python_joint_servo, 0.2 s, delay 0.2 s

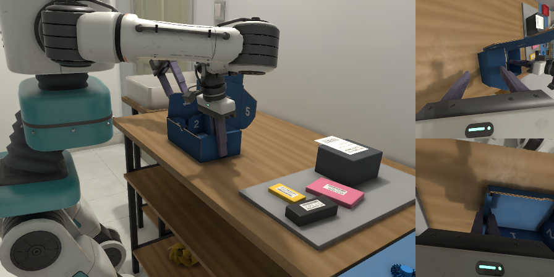R joints 88 27 -103 108 -106 75 -101, 442 -75 805, 17 1 -98, -8 100 0, 9. L joints 26 58 -19 123 86 -81 52, 419 191 906, 22 -54 -81, 7 -82 57, 90. Torso joints 320. Base. Camera -17 -884 1189, 43 83 -35, 89 -45 3
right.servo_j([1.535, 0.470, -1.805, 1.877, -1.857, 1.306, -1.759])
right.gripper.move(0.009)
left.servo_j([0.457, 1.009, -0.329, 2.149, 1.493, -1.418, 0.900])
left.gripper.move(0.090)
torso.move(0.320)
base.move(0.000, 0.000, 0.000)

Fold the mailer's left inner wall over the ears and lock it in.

right.servo_j([1.534, 0.467, -1.807, 1.873, -1.855, 1.307, -1.760])
right.gripper.move(0.000)
left.servo_j([0.514, 0.865, -0.488, 2.160, 1.307, -1.414, 1.001])
